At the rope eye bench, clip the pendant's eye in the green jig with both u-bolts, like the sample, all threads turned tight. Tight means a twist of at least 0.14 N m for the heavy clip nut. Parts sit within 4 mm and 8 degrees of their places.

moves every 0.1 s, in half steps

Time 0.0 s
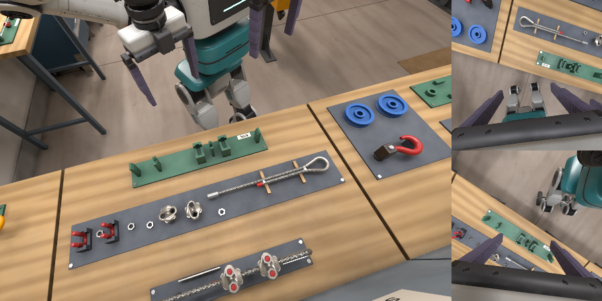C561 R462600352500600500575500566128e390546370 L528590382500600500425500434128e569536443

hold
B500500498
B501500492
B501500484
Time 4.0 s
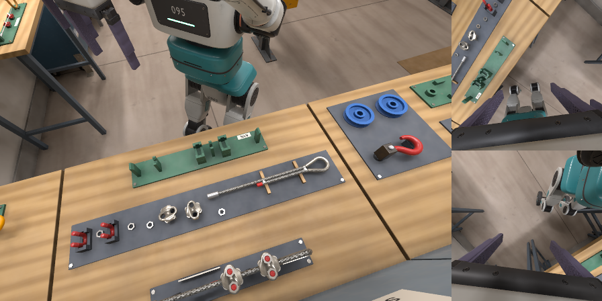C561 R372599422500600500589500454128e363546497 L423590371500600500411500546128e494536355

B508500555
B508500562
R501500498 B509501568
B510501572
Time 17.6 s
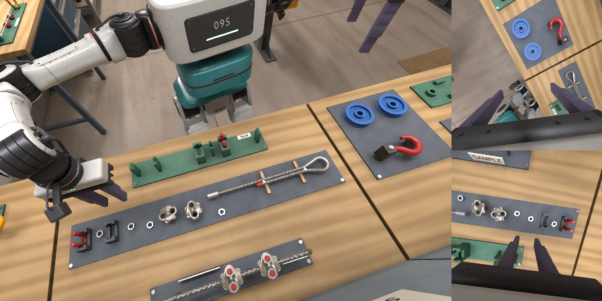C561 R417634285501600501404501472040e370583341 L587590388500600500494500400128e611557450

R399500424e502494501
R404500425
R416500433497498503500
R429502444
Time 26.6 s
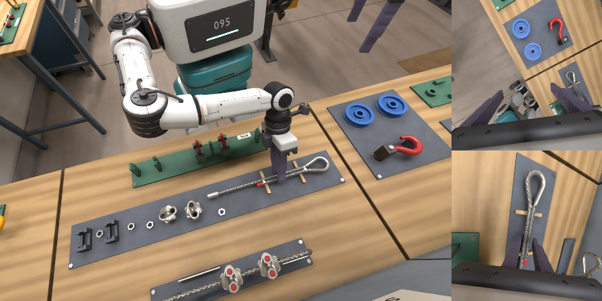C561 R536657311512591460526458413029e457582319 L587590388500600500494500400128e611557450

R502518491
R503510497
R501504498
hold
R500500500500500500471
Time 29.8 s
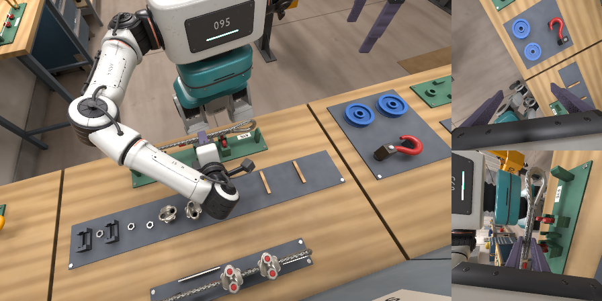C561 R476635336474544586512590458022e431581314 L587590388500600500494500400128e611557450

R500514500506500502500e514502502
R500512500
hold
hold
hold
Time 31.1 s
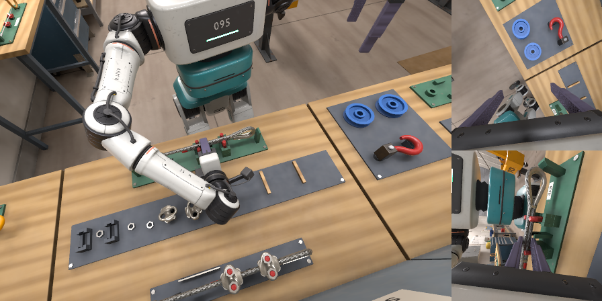C561 R476645336474542587512591460022e435586314 L587590388500600500494500400128e611557450

R500500500
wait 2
R502498501
R506498502
R506500502
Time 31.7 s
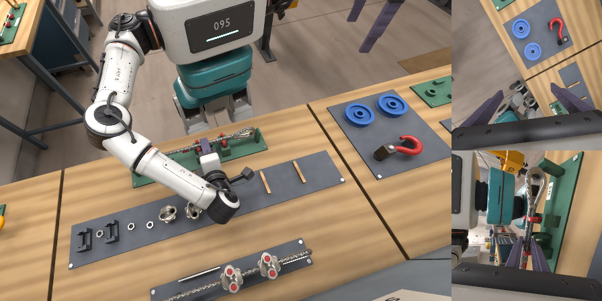C561 R477645337474542587512591459022e435587314 L587590388500600500494500400128e611557450

R504504501
R502508501
R502510501
R500510500
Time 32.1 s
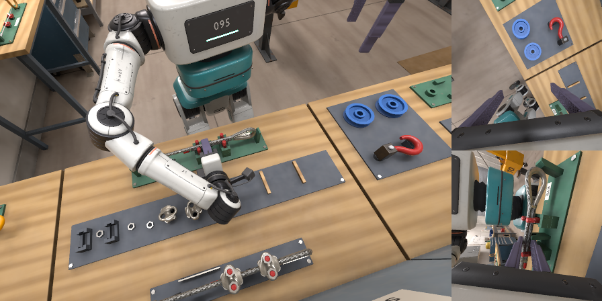C561 R477647337474542587512591459022e436588314 L587590388500600500494500400128e611557450

R501510498
R501508498
R502508501
R500510503
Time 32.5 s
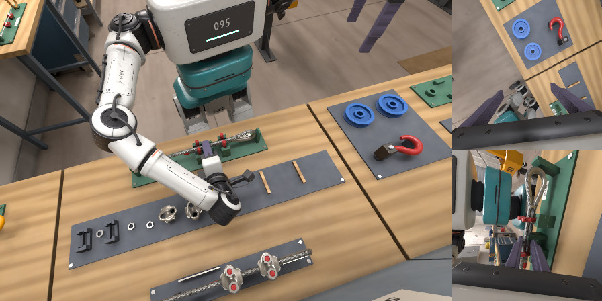C561 R477649337474542587512591459022e437589314 L587590388500600500494500400128e611557450

R500510500
R500508500
hold
hold
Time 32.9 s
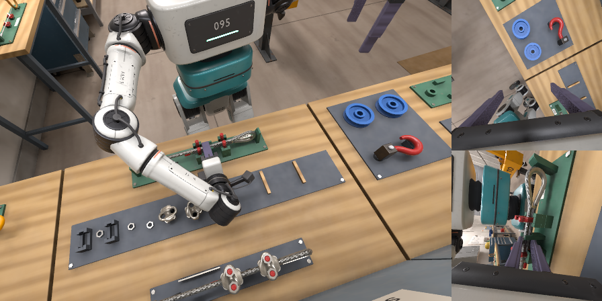C561 R477651337474542587512591460022e437590314 L587590388500600500494500400128e611557450

R500500500500500500510
R500500500500500500507
hold
hold
hold
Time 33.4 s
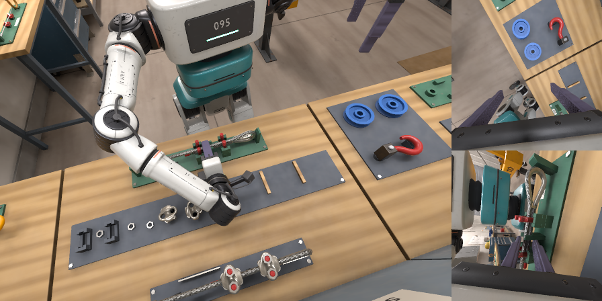C561 R477651337474542587512591460028e437590314 L587590388500600500494500400128e611557450

hold
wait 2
R508492475490500497500
R514480454478500492500e504460498
R515458455469500490500
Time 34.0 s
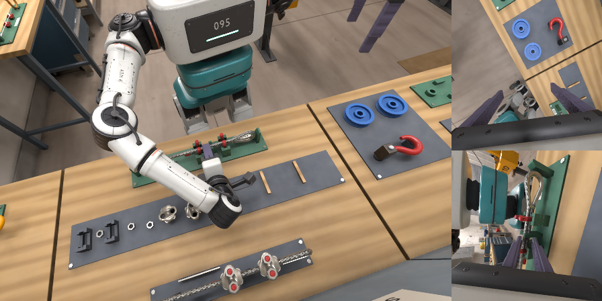C561 R479649332476550583515587453029e437586314 L587590388500600500494500400128e611557450

R510438461462496489500
R498428453453478484500
R488432440449456477540
R480462428454432474500e484432515
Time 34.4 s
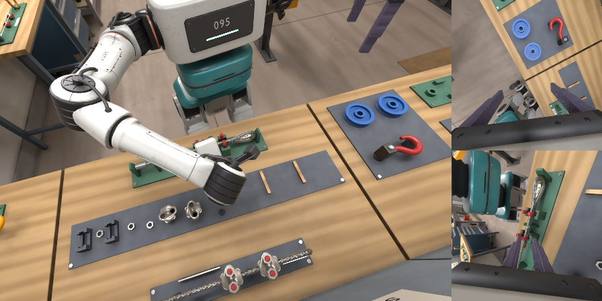C561 R479636323474574562530567432029e431567316 L587590388500600500494500400128e611557450

R473494418464414471500e485456511
R475508415472406468500
R478510418479404466500
R481510421484404463500
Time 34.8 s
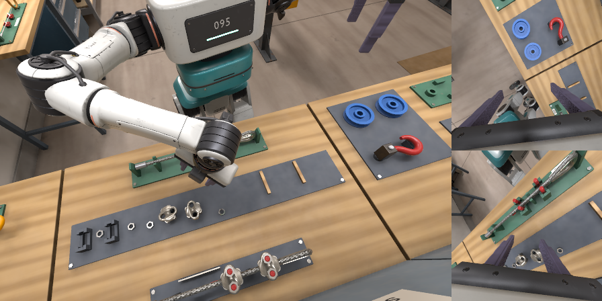C561 R474634305468593519582537456069e423561317 L588590388499600500494500400128e611557450

R485510426491408461500e416512509
R487510439497418466500e421518512
R491510450501428472500e438522510
R493516462504446480500
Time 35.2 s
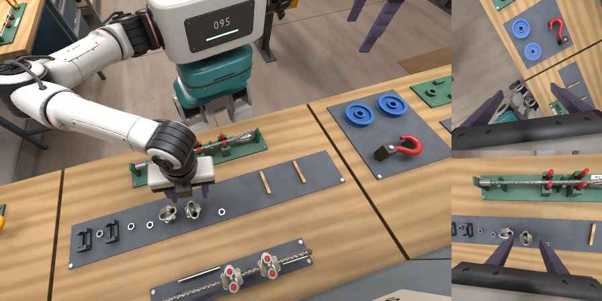C561 R470636288493600498597507524069e406565320 L587590388500600500494500400128e611557450

R494524476505464485500
R498526490504482493500
R500522497
R500516500
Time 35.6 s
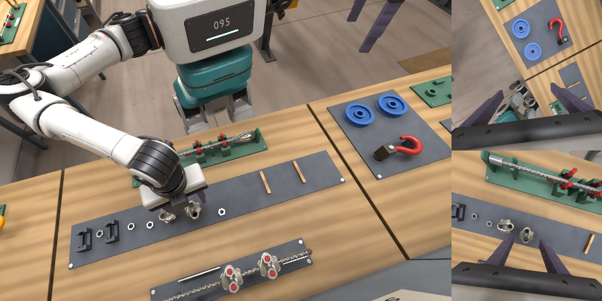C561 R470641285500600500592500540069e403569320 L587590388500600500494500400128e611557450

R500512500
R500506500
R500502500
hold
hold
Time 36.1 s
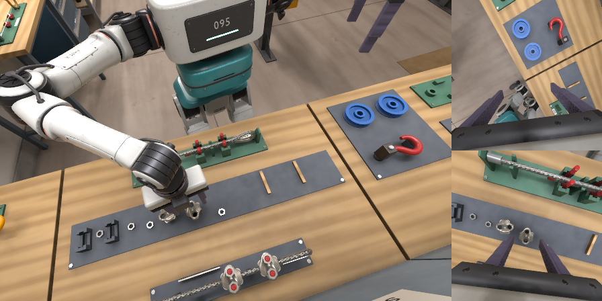C561 R470643285500600500592500540069e403570320 L587590388500600500494500400128e611557450

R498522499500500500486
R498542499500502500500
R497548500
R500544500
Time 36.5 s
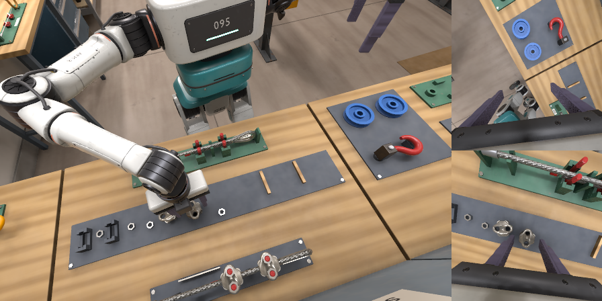C561 R469650285500600500592500539057e403573319 L587590388500600500494500400128e611557450

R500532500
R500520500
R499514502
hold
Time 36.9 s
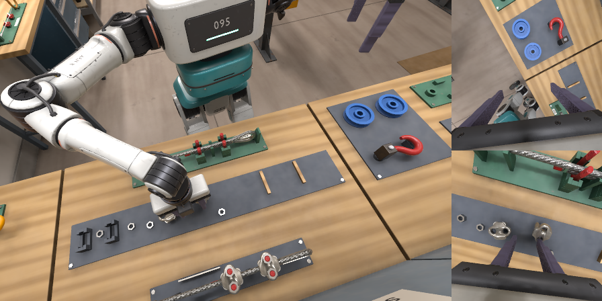C561 R469656285500600501592500539055e404575319 L587590388500600500494500400128e611557450

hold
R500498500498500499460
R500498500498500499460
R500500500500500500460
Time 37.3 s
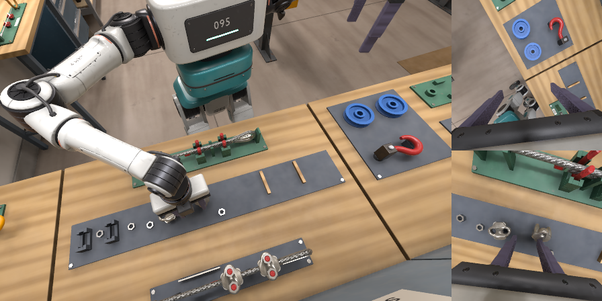C561 R469656285500600500592500539055e403575319 L587590388500600500494500400128e611557450

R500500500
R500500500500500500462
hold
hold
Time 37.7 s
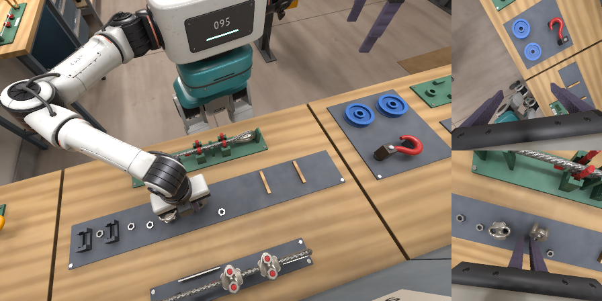C561 R469656285500600500592500539014e403575319 L587590388500600500494500400128e611557450

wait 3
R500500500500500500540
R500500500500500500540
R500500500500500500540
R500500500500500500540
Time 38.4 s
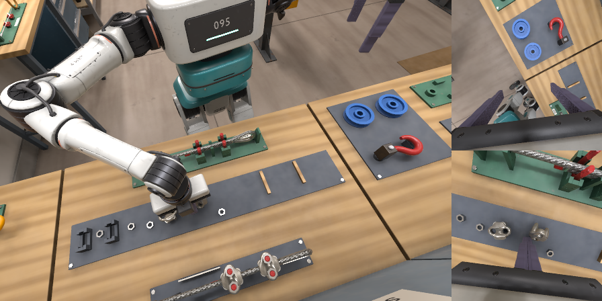C561 R469656285500600500592500539010e403575319 L587590388500600500494500400128e611557450

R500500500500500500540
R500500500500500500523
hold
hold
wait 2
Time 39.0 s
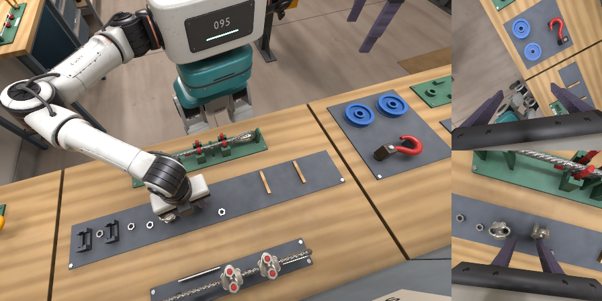C561 R469656285500600500592500539054e403575319 L587590388500600500494500400128e611557450

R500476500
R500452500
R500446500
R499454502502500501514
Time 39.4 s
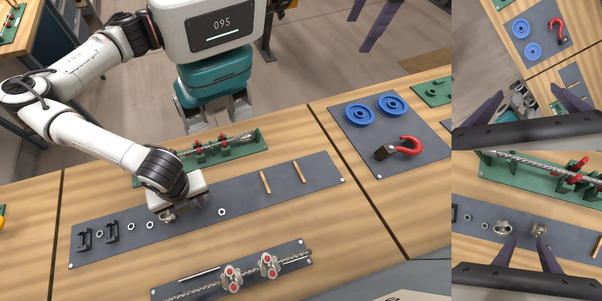C561 R469649285500600499592500539054e403572319 L587590388500600500494500400128e611557450

R500466500e503480503
R500480500
R500494500
R500504500
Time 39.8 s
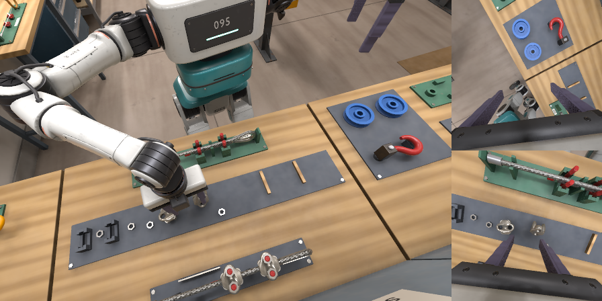C561 R469643285500600500592500539068e403570320 L587590388500600500494500400128e611557450

hold
hold
hold
R504504501509502502500
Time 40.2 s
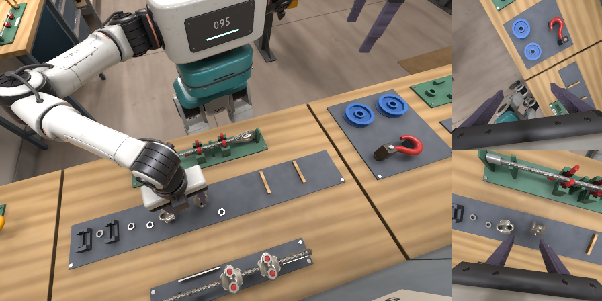C561 R469643285500600500592500539068e403570320 L587590388500600500494500400128e611557450

R507508504518504507500
R510510506521504510500
R509508508522504508500
R508508507522506508500
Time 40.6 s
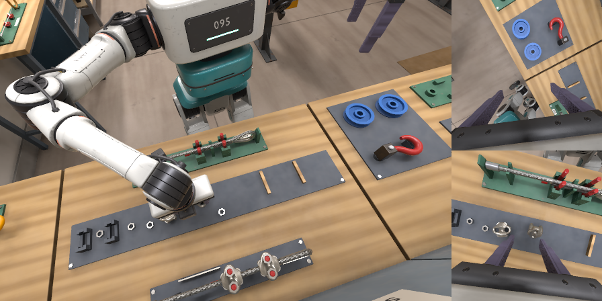C561 R471645286494599515593500536068e412572317 L588590388500600500494500400128e611557450

R509508505522506508500
R510508506520504507500
R509508505520504507500
R509508505522504508500
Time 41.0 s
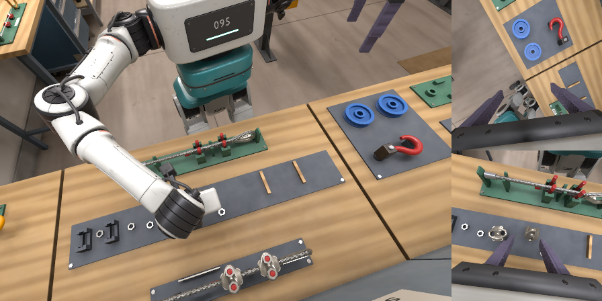C561 R473647287490595530595500532068e423575314 L587590388500600500494500400128e611557450

R509506505522506508500
R509506505520506507500
R508506507520504507500
R506506505516502506500
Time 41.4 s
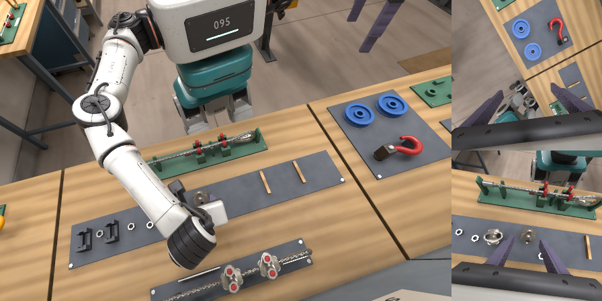C561 R475648289486587548596500528068e437581314 L587590388500600500494500400128e611557450

R506504502510502503500
hold
hold
hold
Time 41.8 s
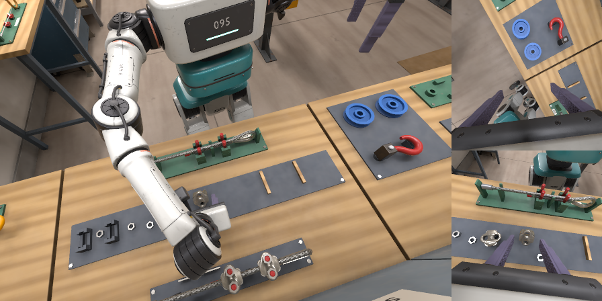C561 R476649289485584552596500527068e442583314 L587590388500600500494500400128e611557450

R499512507
R498522514
R496526517500498500500
R497524516
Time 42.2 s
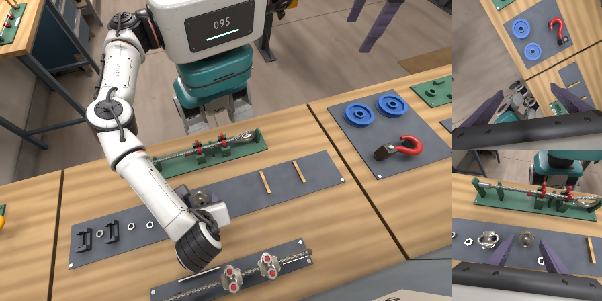C561 R475652291485584552596500528068e438584314 L587590388500600500494500400128e611557450

R497520513
R498514509
R498508506
R500504503
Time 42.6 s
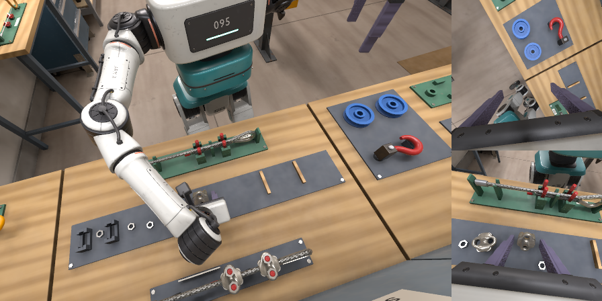C561 R475656294485584552596500528068e435585314 L587590388500600500494500400128e611557450

hold
R500500500500500500460
R500500500500500500460
R500500500500500500460
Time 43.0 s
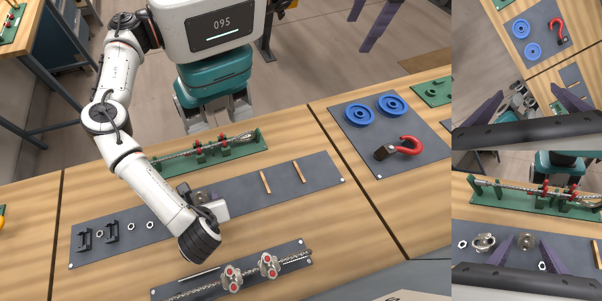C561 R475656294485584552596500528066e435585314 L587590388500600500494500400128e611557450

R500500500500500500460
R500500500500500500460
R500500500500500500490
R500500500500500500490
R500500500500500500490
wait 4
R500492500489500498500
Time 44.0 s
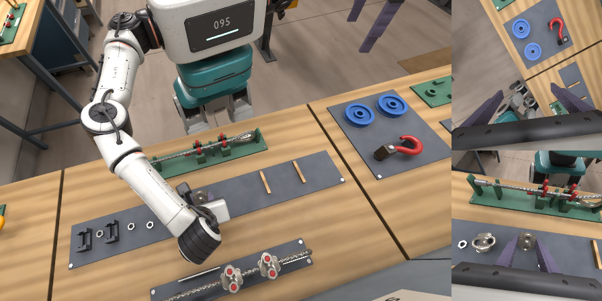C561 R475656294485585551596500528046e435585314 L587590388500600500494500400128e611557450

R500486497475500495500
R500488497462500489500e418452503
R500494500455500485500e406454511
R500496500451500484500
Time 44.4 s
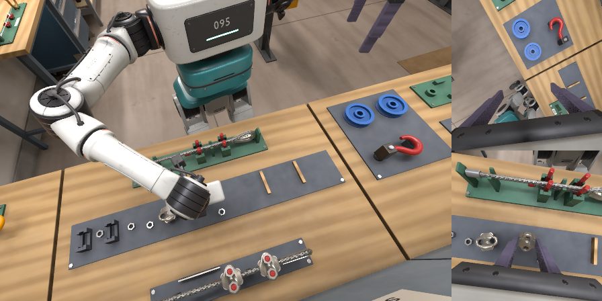C561 R475654293493597522596501528046e418576315 L587590388499600500494500400128e611557450

R500498500449498483500
R502498501453498484500
R502498501459500486500
R502498501467500490500
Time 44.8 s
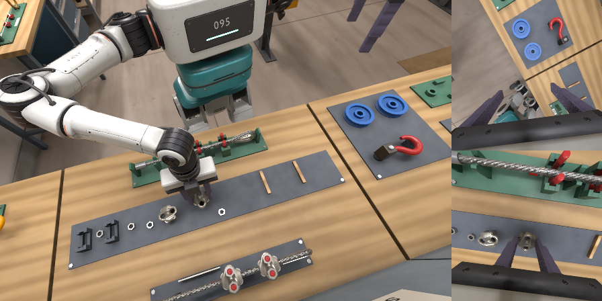C561 R475654293504599486596500528046e402572320 L587590388499600500494500400128e611557450

R502500501474500493500
R500500500481500494500
R500502500488498495500
R500504500494498498500
